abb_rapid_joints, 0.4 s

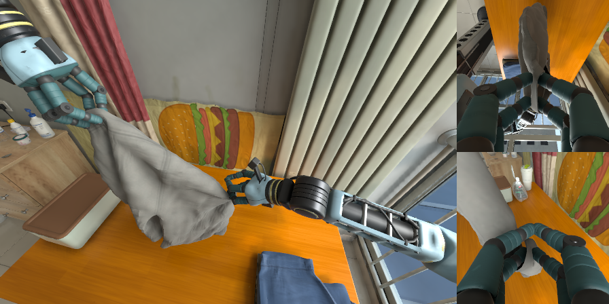R joints 60 45 -74 124 48 -38 114, 460 48 351, 43 77 -47, 87 -49 0, 0, tips 19 -3 131, 19 6 132, -19 4 131, -19 -12 132. L joints 125 70 -85 92 -53 115 39, 392 314 585, 0 -37 -93, 100 0 0, 0, tips 18 10 129, 19 -7 128, -19 -8 129, -19 8 129. Torso joints 789. Base. Head 8 40. Camera 138 13 749, 76 11 -64, 14 -99 0
T_ROB_R: MoveAbsJ [60.1,44.6,-73.7,124.3,48.1,-37.7,114.2], vmax, fine, tool0;
T_ROB_R: g_MoveTo 0.0;
T_ROB_R: Set_thumb [18.6,-3.2,131.3];
T_ROB_R: Set_index [18.6,6.2,132.1];
T_ROB_R: Set_middle [-18.6,3.8,131.0];
T_ROB_R: Set_ring [-18.6,-12.3,132.0];
T_ROB_L: MoveAbsJ [125.4,69.5,-84.7,91.9,-52.7,115.2,39.3], vmax, fine, tool0;
T_ROB_L: g_MoveTo 0.3;
T_ROB_L: Set_thumb [18.5,9.9,128.8];
T_ROB_L: Set_index [18.6,-6.6,127.9];
T_ROB_L: Set_middle [-18.6,-8.3,128.8];
T_ROB_L: Set_ring [-18.6,8.0,128.8];
Set_torso [789.0];
Set_base [0.0,0.0,0.0];
Set_head [8.0,39.9];

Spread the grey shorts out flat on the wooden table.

T_ROB_R: MoveAbsJ [59.8,44.1,-73.8,124.2,47.4,-37.9,114.5], vmax, fine, tool0;
T_ROB_R: Set_thumb [18.6,9.3,122.8];
T_ROB_R: Set_index [18.6,-15.3,117.1];
T_ROB_R: Set_middle [-18.6,-15.7,117.5];
T_ROB_R: Set_ring [-18.6,12.2,118.0];
T_ROB_L: MoveAbsJ [125.5,69.5,-84.7,91.8,-52.6,115.3,39.3], vmax, fine, tool0;
T_ROB_L: g_MoveTo 0.0;
T_ROB_L: Set_thumb [18.6,-8.0,119.7];
T_ROB_L: Set_index [18.6,18.2,112.7];
T_ROB_L: Set_middle [-18.6,18.3,112.5];
T_ROB_L: Set_ring [-18.6,-19.1,111.5];
Set_base [-0.2,0.0,0.0];
Set_head [7.9,40.0];
